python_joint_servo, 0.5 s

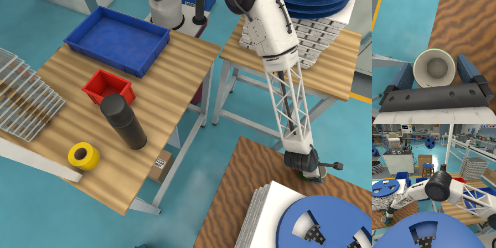R joints -59 53 17 67 -110 -35 -110, 530 1030 636, -25 63 -73, 93 37 0, 94. Camera 967 639 1555, -38 -22 -90, -45 89 -3
arm.servo_j([-1.022, 0.930, 0.291, 1.168, -1.924, -0.619, -1.918])
arm.gripper.move(0.094)

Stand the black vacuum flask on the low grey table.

arm.servo_j([-0.980, 0.788, 0.304, 1.282, -1.947, -0.634, -1.903])
